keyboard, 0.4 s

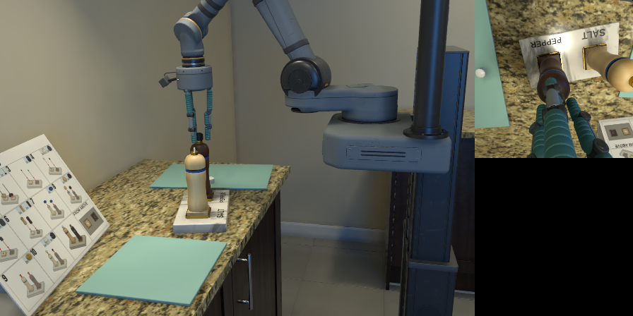R -123 295 1305, 1 100 1, 53 1 -85, 35. Base. Camera 512, -1 27 96, 100 4 0

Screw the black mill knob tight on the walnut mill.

> q48 l1
